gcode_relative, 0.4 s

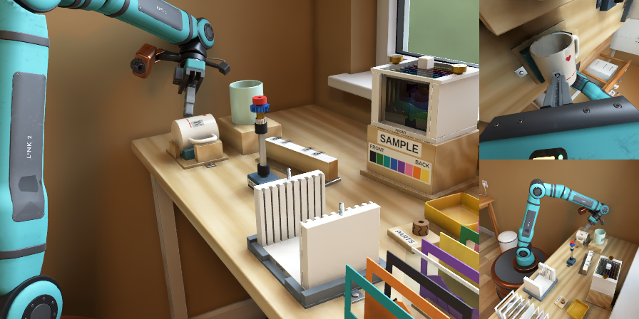R 606 101 861, -55 -40 -74, -29 -74 61, 3. Base. Camera -186 -886 1214, 65 67 -36, 70 -71 -7

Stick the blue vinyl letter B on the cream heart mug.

G91 G1 X-5.1 Y-3.2 Z-6.7 A0.0 B0.0 C0.0 S6.6
